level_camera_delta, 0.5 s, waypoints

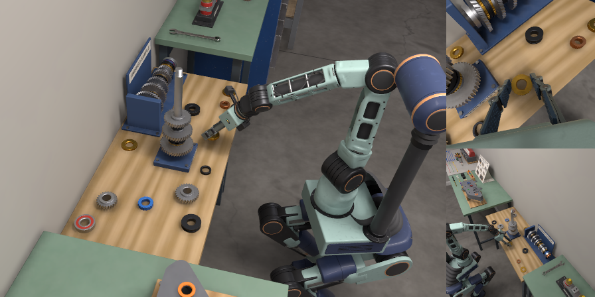R 64 1090 1261, -46 81 36, 62 0 79, 51. Base. Camera 1136, 6 68 73, 100 -9 0

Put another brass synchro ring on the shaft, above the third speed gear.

R473311470500472501491 B500500500
